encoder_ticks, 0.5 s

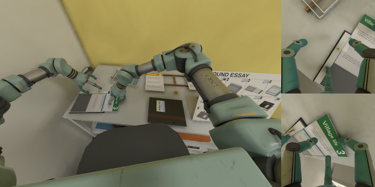R joints 93 8 -114 90 -96 45 43, 489 116 815, 4 46 -89, -90 -36 -23, 63, tips 0 -40 147, 34 19 146, -35 20 146. L joints 82 46 -92 73 -96 71 -123, 620 263 833, 19 -40 -90, -60 -77 21, 119, tips 0 68 147, 59 -34 146, -59 -32 147. Torso joints 307. Base. Head -8 51. Camera 101 -9 1336, 62 -9 -78, -14 -99 0
3106,2138,747,3075,954,2562,2536,63,0,-40,147,34,19,146,-35,20,146,2982,2567,1002,2880,961,2859,648,119,0,68,147,59,-34,146,-59,-32,147,307,0,0,2048,1956,2627

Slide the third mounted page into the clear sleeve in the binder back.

3098,2094,757,3029,962,2573,2532,65,0,-40,147,35,21,147,-35,21,146,2973,2568,1008,2878,969,2852,644,119,0,68,147,59,-34,146,-58,-32,148,307,0,0,2048,1956,2627
